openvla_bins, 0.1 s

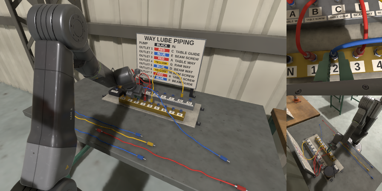R -35 5 903, 24 43 87, 90 24 -37, 13. Base. Camera 1356, 0 -85 -53

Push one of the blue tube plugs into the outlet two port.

128 130 129 128 128 128 1 128 128 128
